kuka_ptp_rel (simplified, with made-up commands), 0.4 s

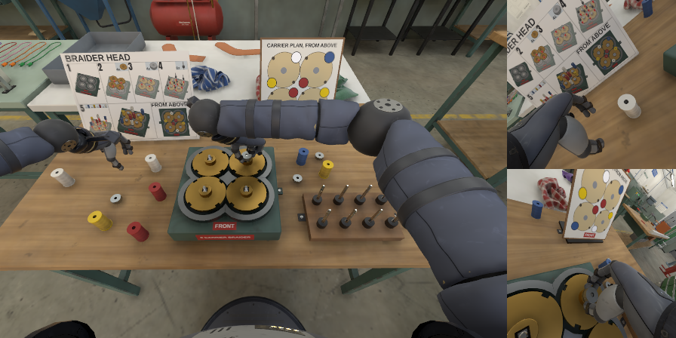R joints 85 1 -94 82 57 -110 129, 540 22 111, 0 0 -100, 63 -78 0, 21, tips 10 27 124, 24 60 125, 6 66 125, -10 42 58, -21 41 53. L joints 85 72 -103 96 62 -41 41, 570 419 61, 0 0 -100, -100 -4 0, 50, tips 15 -14 124, 24 -79 126, 6 -79 125, -10 -40 66, -21 -39 59. Torso joints 684. Base. Head 0 52. Camera 125 1 569, 62 0 -78, 0 -100 0

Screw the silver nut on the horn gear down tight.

R: PTP_REL {A1 3.51, A2 -10.60, A3 -6.67, A4 -25.15, A5 23.30, A6 -5.03, A7 27.88}
R: GRIP(5.6)
R: SET_thumb({thumb_x 2.4, thumb_y 2.7, thumb_z -1.4})
R: SET_index({index_x -0.1, index_y -1.2, index_z 0.5})
R: SET_middle({middle_x -0.7, middle_y -2.1, middle_z -0.9})
R: SET_ring({ring_x -1.0, ring_y 0.8, ring_z -0.7})
R: SET_little({little_x 0.3, little_y 0.9, little_z -1.6})
L: PTP_REL {A1 0.90, A2 -0.14, A3 -1.47, A4 -0.08, A5 -0.11, A6 0.58, A7 0.44}
L: GRIP(50.0)
SET_torso({t1 2.0})
